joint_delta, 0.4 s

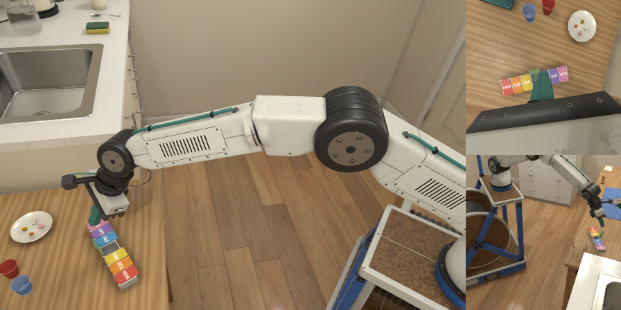R joints 66 57 56 14 43 -58, 627 -830 887, 32 -31 -89, -33 -92 21, 0. Camera 872 -307 1554, -63 -39 -67, -55 83 4

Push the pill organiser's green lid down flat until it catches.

R477545449485501533501
